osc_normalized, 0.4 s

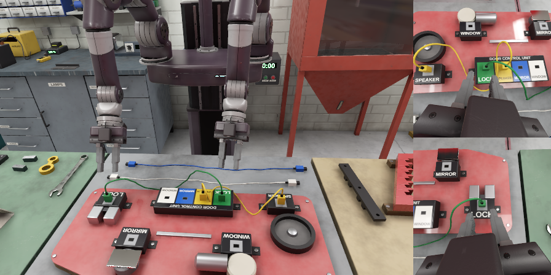R 488 -249 140, 59 2 -81, 15 -98 8, 32. L 463 108 145, 62 -8 -78, -19 -98 -5, 32. Base. Camera 1075 132 618, -84 -12 -52, -11 99 -5

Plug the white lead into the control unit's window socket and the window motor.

[-0.108, -0.035, 0.139, -0.178, 0.296, 0.270, 0.32, -0.114, 0.214, 0.126, 0.180, 0.244, -0.318, 0.32, 0.000, 0.000, 0.000]
